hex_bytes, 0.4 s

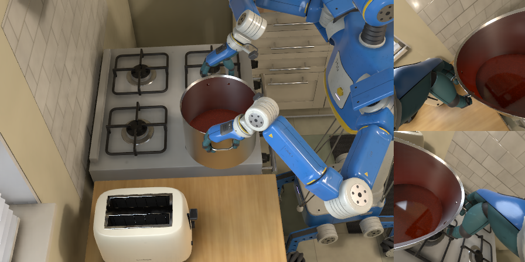R 9 1223 1146, 1 99 -13, -100 1 -1, 53, tips 15 11 124, 21 86 125, 4 72 125. L 13 1224 883, 0 99 14, 100 -1 2, 53, tips 14 -11 124, 20 -86 125, 4 -72 125. Camera 1454, -4 79 61, 100 5 0

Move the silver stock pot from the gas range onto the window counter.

C227538A680F80B80C9B08008008008008008008008008003DD8A97877F1811815993800800800800800800800800800
